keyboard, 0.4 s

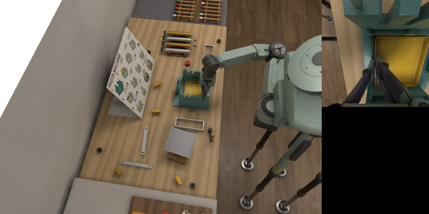R 220 1355 944, -1 100 0, -99 -1 16, 2. Base. Camera 1387, -2 85 53, 100 2 0

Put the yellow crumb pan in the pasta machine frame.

> z15
